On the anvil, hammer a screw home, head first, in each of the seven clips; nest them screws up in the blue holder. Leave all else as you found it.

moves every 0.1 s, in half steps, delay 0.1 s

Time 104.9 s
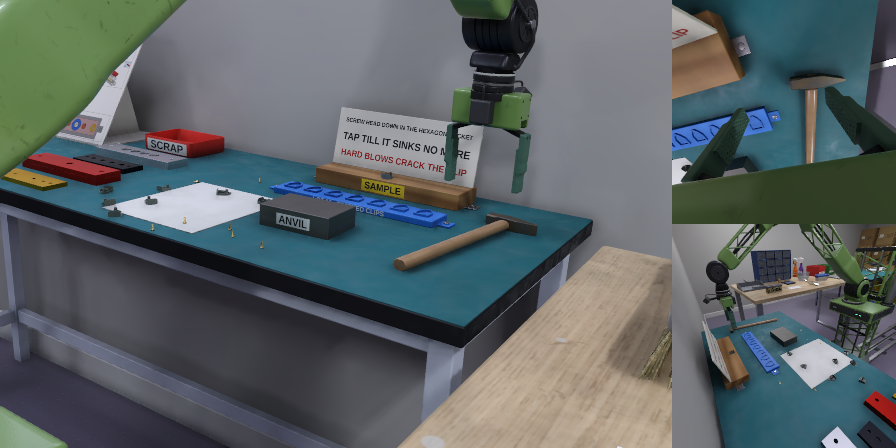C517 R560567530500600500583500444104e498442455

hold
B500500505
B500500519
B500500537
B500500552
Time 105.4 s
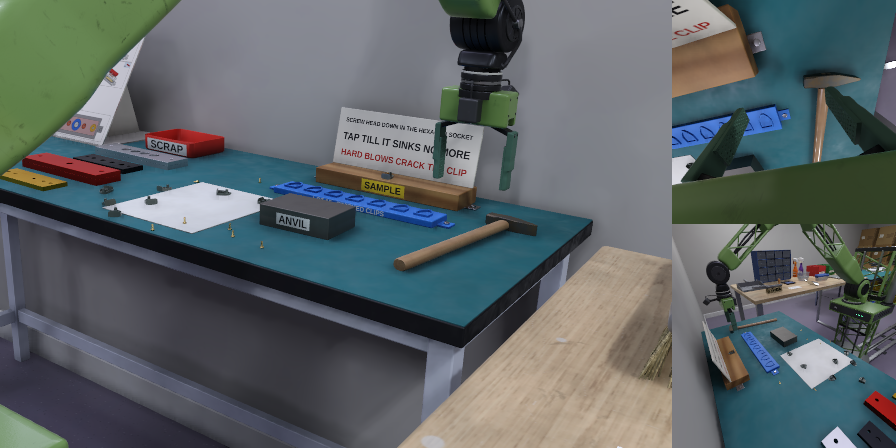C517 R553567535500600500585500447104e495442457

B500500561
B500500563
B500500558
B500500548
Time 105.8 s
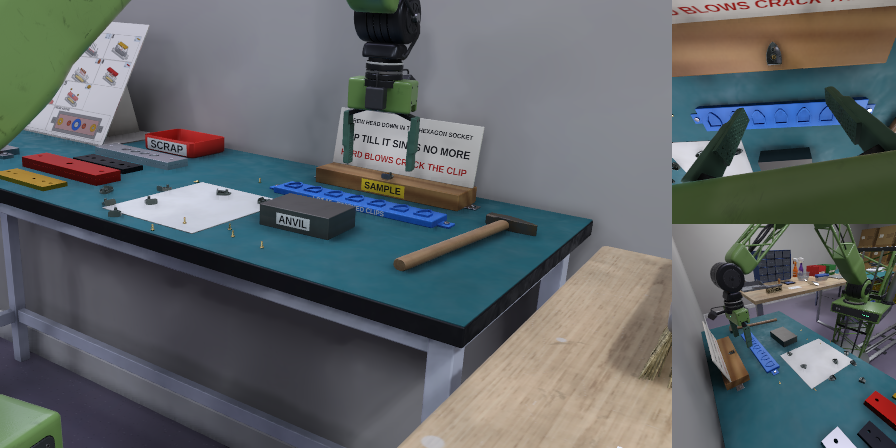C517 R515567560500600500593500464104e473442472

B500500532
B500500514
hold
hold
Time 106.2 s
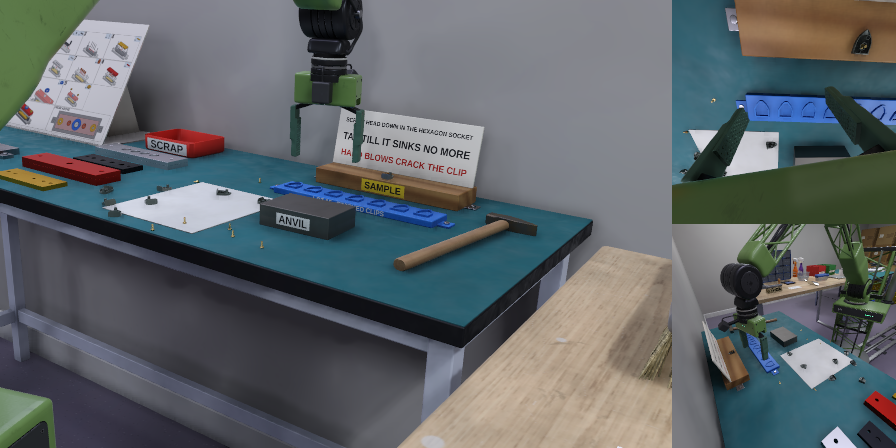C517 R497567568500600500596500471104e459442479

hold
hold
R478502498500504500460
R453506494500508500460
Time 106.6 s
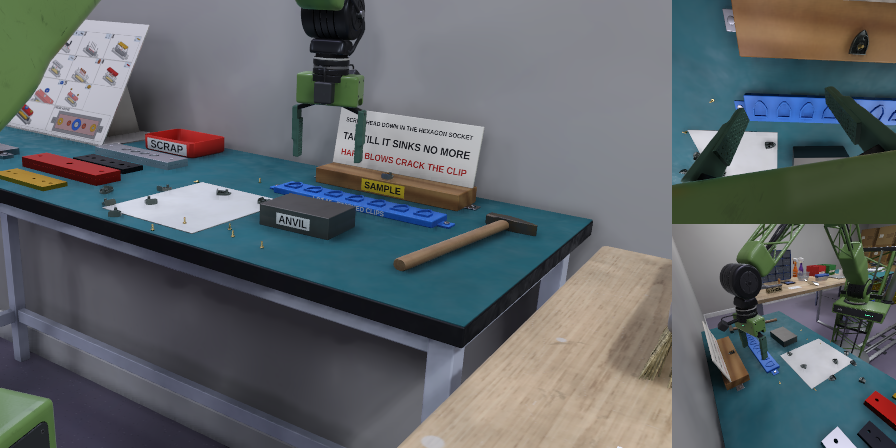C517 R497567568500600500596500471104e459442478

R427508493500512500460
R414510491500516500460
R405512490500518500460
R402514489500518500460
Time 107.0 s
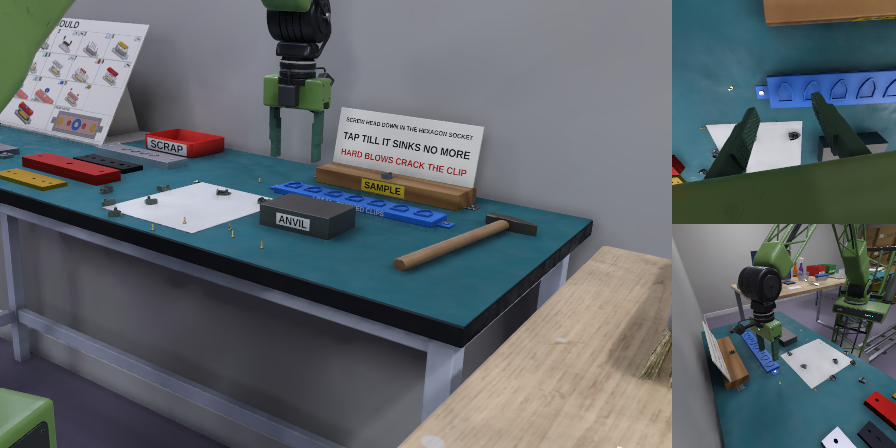C517 R480569566500600500592500461061e451438478

R402516489500518500473
R402514489500518500500
R405514490498516501500
R405516490499516503500
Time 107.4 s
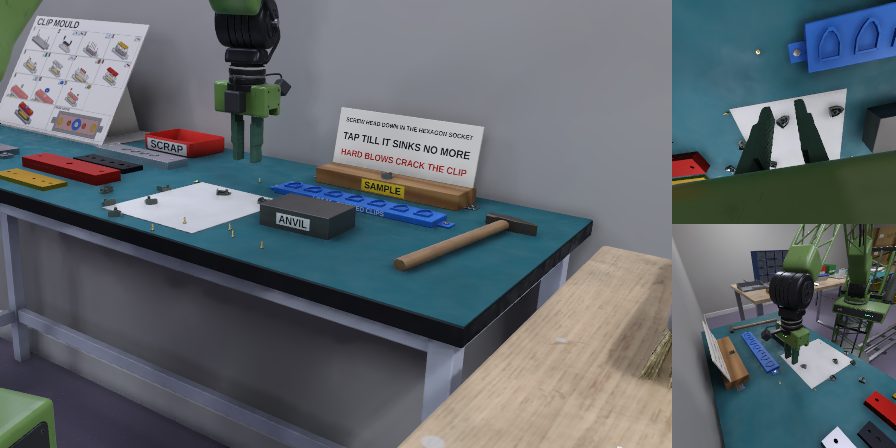C517 R459573564501600500586500449027e439434479

R404520488501518502500
R404520488500518500500
R409520491500516500500
R420522491500516500500
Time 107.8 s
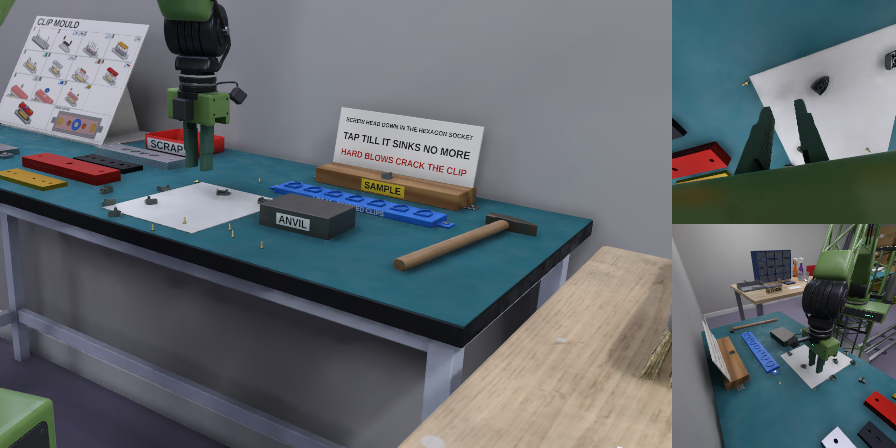C517 R438577561500600500578500438027e427433480

R440522494500512500500
R463522497500508500500
R482512498
hold
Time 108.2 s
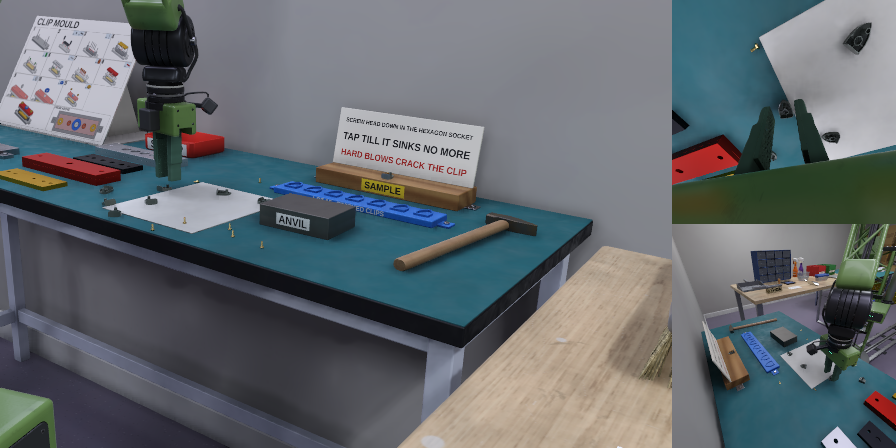C517 R426582560501600500573499432027e419433482

hold
hold
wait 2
R495510493501498502500
R491518488499496503500
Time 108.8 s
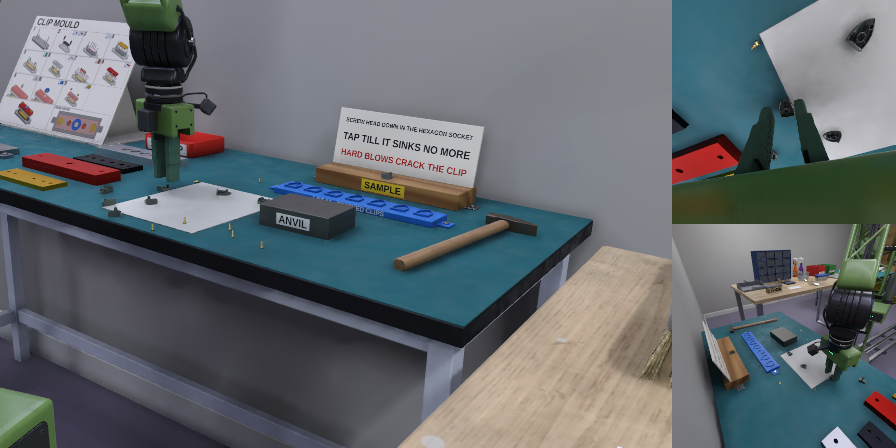C517 R426582560500600500573500432027e418434482

R495520491
R499516496500498500490
R500510500
hold
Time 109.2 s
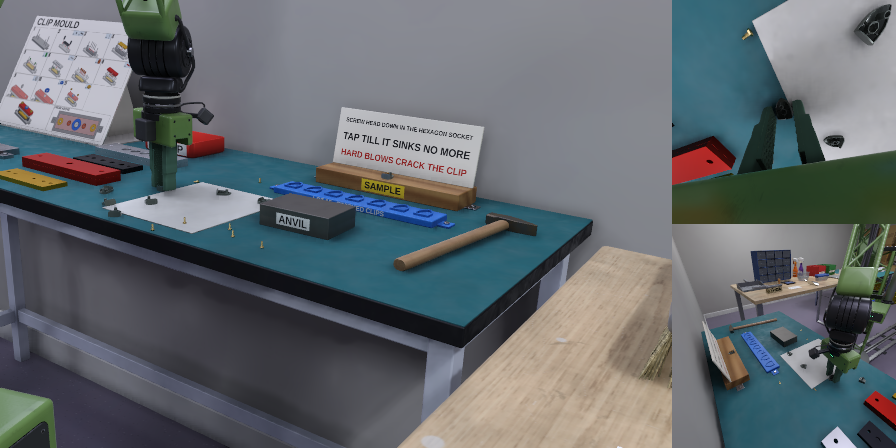C517 R425586558500600500575500433019e418435483

hold
R506488498500506500500
R514474493500512500500
R539466477500524500500
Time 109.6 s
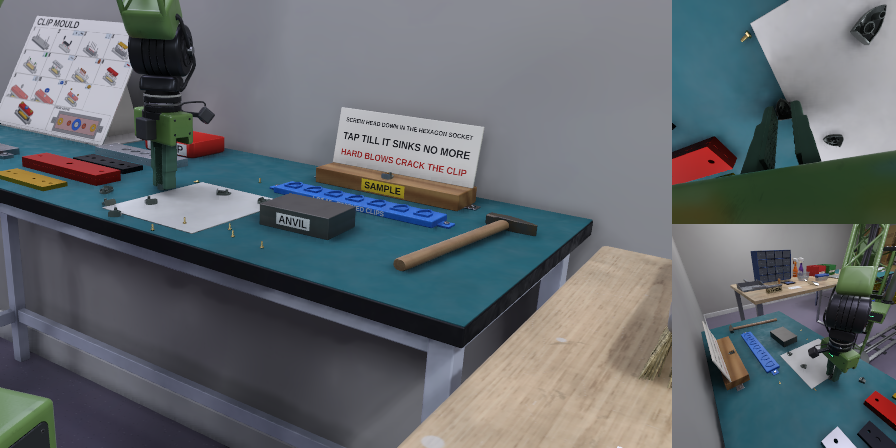C517 R426584558500600500573500431019e419435483

R563472464500534500500
R582476455500542500500
R588478450499548498500
R590482450499548498500
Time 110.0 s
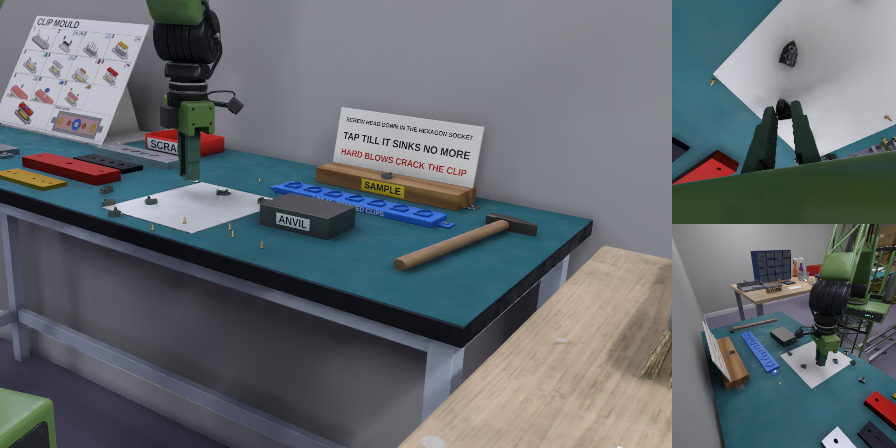C517 R440578550500600500551500414019e426428476

R590484448500548500500
R590488448500548500500
R590488450500548500500
R590488450500548500500
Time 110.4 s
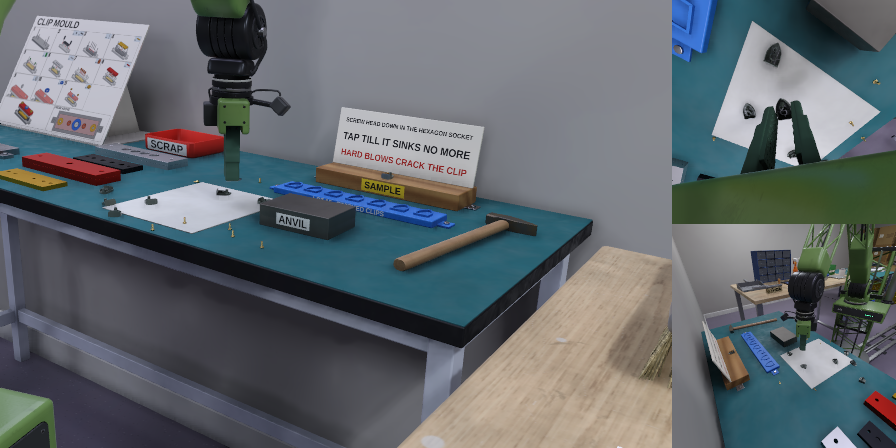C517 R460575539500600500517500401019e438423468

R592492449498548501500
R592494449497548499500
R591494447499546498500
R590496448499546498500
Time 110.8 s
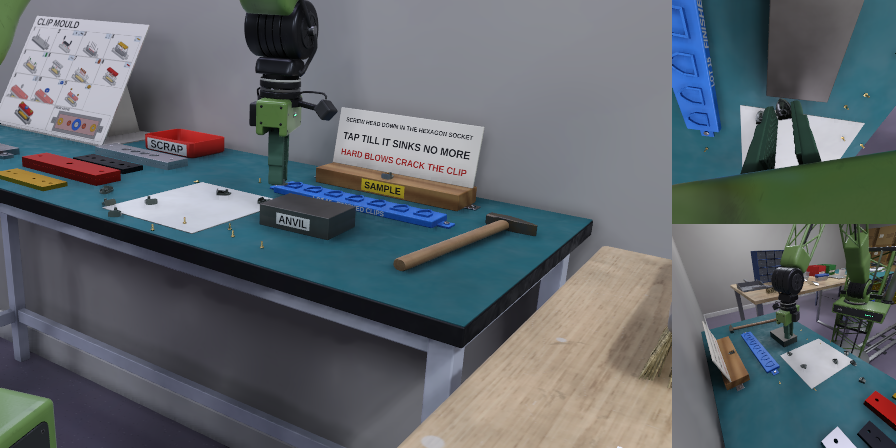C517 R480573527500600500480500402019e450421461

R588500451500546500500
R578508458500542500500
R562512465499534498500
R535518481499520498500
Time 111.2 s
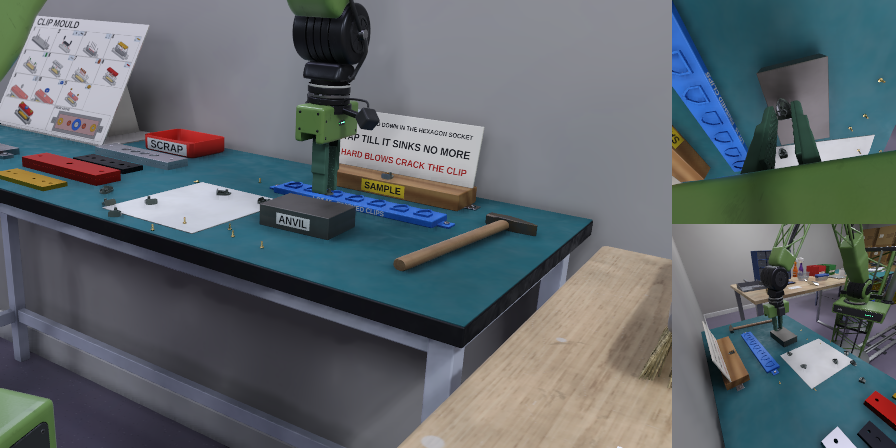C517 R498574517499600500449500414019e462420454

R516522492500508500508
R506516498500504500500
hold
hold
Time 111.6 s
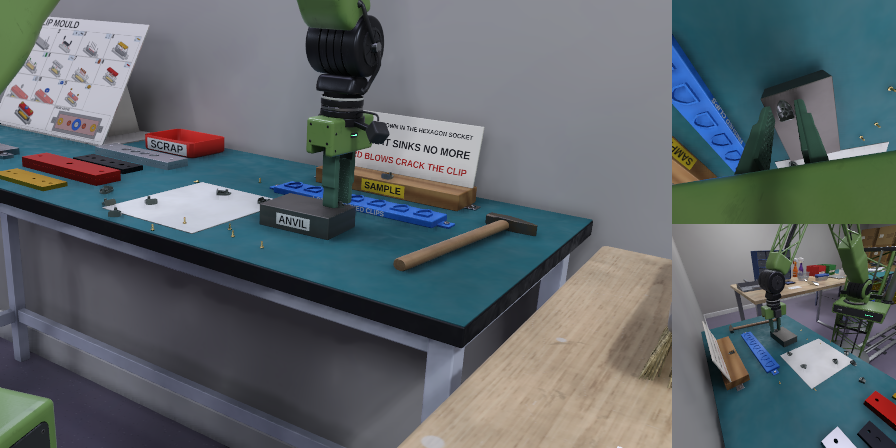C517 R502577515500600500443500418027e466422455

hold
hold
R495486498
R488474496500498500487
R467476485
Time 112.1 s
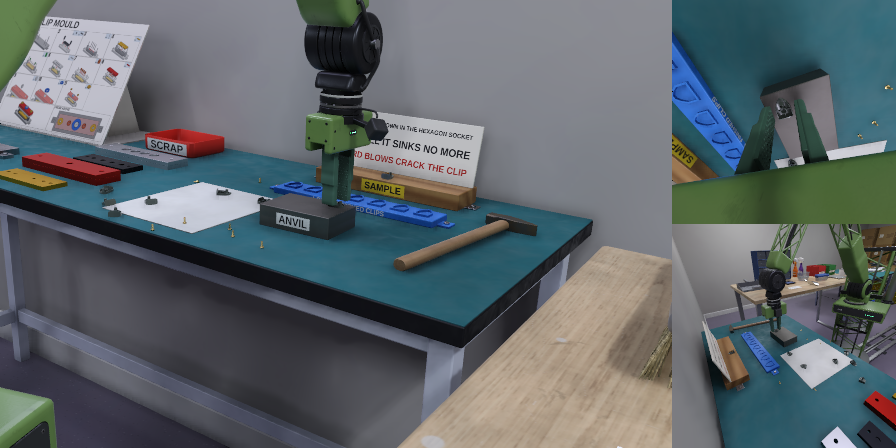C517 R501575515500600500443500418027e466421454

R445488473
R427498465
R418508462
R415516459
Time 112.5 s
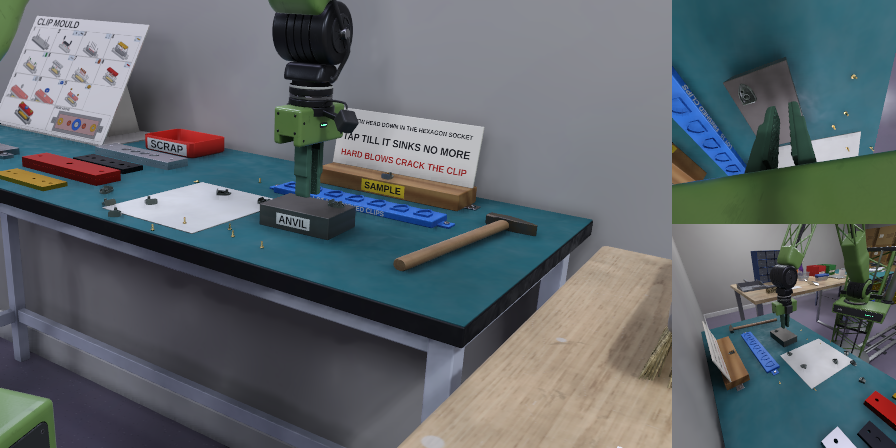C517 R488573509500600500444500417014e459416451

R417522460
R425528464498498501500
R433530467
R453530477
